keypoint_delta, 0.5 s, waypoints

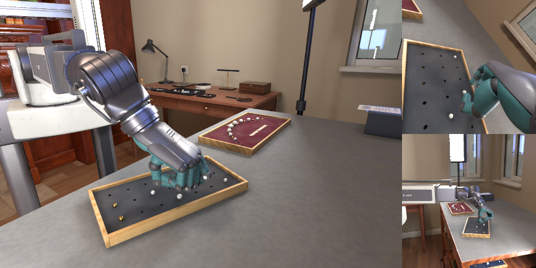R -44 251 383, -5 100 2, 98 5 -20, 8, tips 18 29 104, 18 67 105, 6 36 87, -9 31 78, -18 32 70. Camera 282, -1 34 94, 100 2 0

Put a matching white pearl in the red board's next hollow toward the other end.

R499516501508501497493500500t500505499i501495499m500500500r501500499l500500501
